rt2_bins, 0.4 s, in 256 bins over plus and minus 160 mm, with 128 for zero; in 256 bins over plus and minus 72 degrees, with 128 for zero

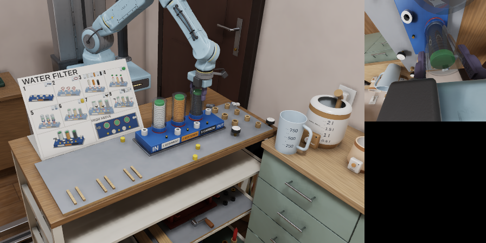R 592 204 961, 0 1 -100, -100 -6 0, 57. Base. Camera 1548 -616 1584, -69 52 -51, 58 81 5

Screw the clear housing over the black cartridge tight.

0 121 111 128 127 127 43 74 128 128 128
